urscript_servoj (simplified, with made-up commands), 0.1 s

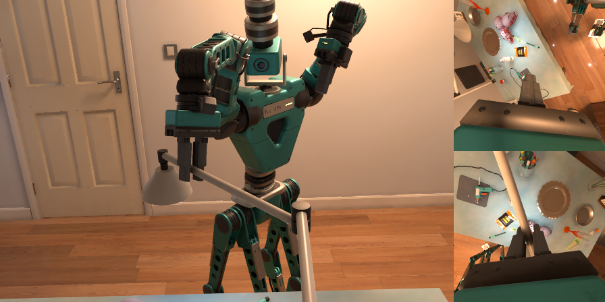R joints 148 15 121 60 19 73 -47, 408 -622 1277, 16 -26 -95, -21 -95 23, 19. L joints 149 3 -111 74 -15 72 -121, 354 -124 1338, -2 -47 -88, 2 88 -47, 0. Torso joints 246. Camera 1041 -1104 1633, -69 63 -37, 69 72 -5
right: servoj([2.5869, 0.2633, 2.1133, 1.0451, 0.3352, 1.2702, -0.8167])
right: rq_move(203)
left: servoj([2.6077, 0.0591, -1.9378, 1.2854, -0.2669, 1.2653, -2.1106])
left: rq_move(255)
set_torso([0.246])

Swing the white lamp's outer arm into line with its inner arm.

right: servoj([2.5868, 0.1518, 2.0708, 1.1748, 0.3792, 1.2417, -0.6216])
right: rq_move(254)
left: servoj([2.5533, 0.0654, -1.9349, 1.3303, -0.2684, 1.1234, -2.1300])
left: rq_move(254)
